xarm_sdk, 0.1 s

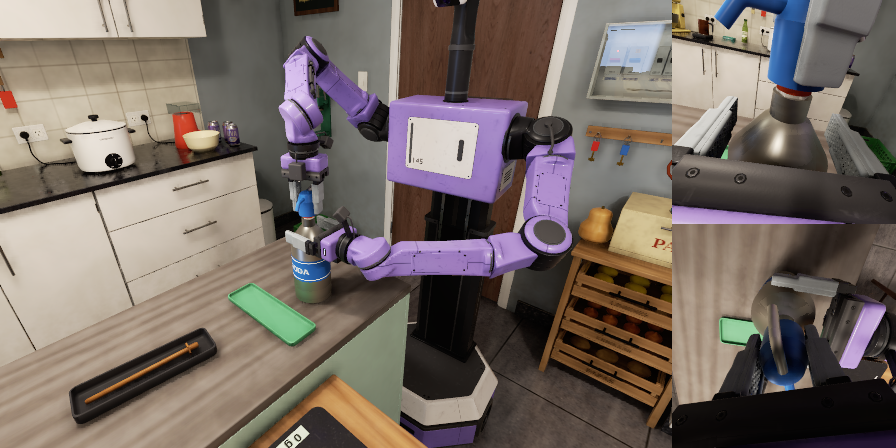R 512 -141 253, 0 0 -100, -29 96 0, 44. L 512 -151 189, -5 -100 0, -100 5 1, 94. Base. Camera 1056 402 588, -68 -58 -45, -63 77 -3
right.set_servo_cartesian([511.8, -141.5, 253.4, 179.8, 0.0, -163.2])
right.set_gripper_position(394)
left.set_servo_cartesian([511.9, -151.5, 189.1, 53.2, -89.6, 33.9])
left.set_gripper_position(848)
base.move(0.0, 0.0, 0.0)

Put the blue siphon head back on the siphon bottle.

right.set_servo_cartesian([511.9, -141.5, 243.2, 179.8, 0.0, -163.2])
right.set_gripper_position(304)
left.set_servo_cartesian([512.0, -151.6, 189.0, 56.4, -89.6, 30.8])
